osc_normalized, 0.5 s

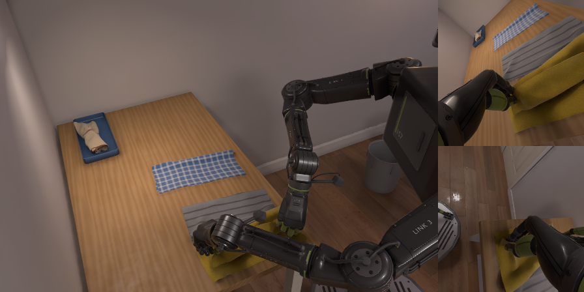R 378 39 808, 3 -22 -97, 26 94 -21, 0, tips 14 39 125, 19 53 126, 4 52 126, -13 47 121, -28 49 110. L 611 114 823, -1 -1 -100, -50 87 0, 0, tips 15 -40 125, 23 -53 126, 3 -50 126, -13 -47 121, -28 -49 109. Base. Camera 572 751 1672, 2 -80 -60, -100 0 -4

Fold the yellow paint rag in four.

[0.000, 0.000, 0.000, 0.000, 0.000, 0.000, 1.00, 0.000, 0.000, 0.000, 0.000, 0.000, 0.000, 0.000, 0.000, 0.000, 0.000, 0.000, 0.000, 0.000, 0.000, 0.000, -0.005, 0.009, 0.098, 0.000, 0.000, 0.000, 1.00, 0.000, 0.000, 0.000, 0.000, 0.000, 0.000, 0.000, 0.000, 0.000, 0.000, 0.000, 0.000, 0.000, 0.000, 0.000, 0.000, 0.000, 0.000]
